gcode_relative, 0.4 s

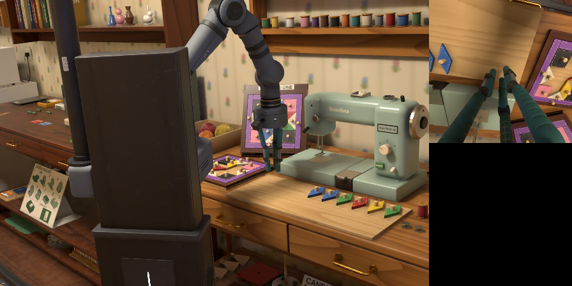R 425 -212 828, 1 0 -100, -35 94 0, 22. Base. Camera -1140 -462 1376, 93 26 -28, 25 -97 -8

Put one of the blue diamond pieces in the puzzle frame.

G91 G1 X-47.1 Y-81.5 Z-0.2 A0.3 B0.3 C12.6 S21.6
